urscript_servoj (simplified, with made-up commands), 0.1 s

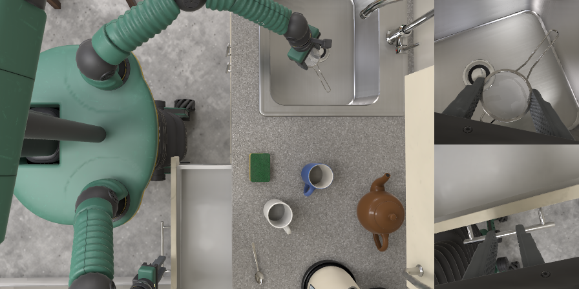R joints 59 23 -16 137 39 34 73, 203 -435 129, 21 17 -96, -2 -98 -18, 29. L joints 33 62 43 71 135 -37 -17, 710 269 143, 42 -8 -90, -50 -85 -16, 66. Torso joints 643. Base. Camera 361 -47 1366, 3 1 -100, 100 0 3
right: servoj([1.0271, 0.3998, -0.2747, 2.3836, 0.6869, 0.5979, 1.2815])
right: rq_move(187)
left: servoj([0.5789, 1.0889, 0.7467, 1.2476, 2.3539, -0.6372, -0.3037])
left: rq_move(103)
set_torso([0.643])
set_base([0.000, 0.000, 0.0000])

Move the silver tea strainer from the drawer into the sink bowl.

right: servoj([1.3269, 0.4466, -0.1361, 2.4637, 0.9778, 0.4604, 0.7810])
left: servoj([0.5311, 1.2049, 0.6884, 1.1886, 2.2950, -0.5493, -0.2680])
left: rq_move(125)
set_base([0.000, 0.000, 0.0001])
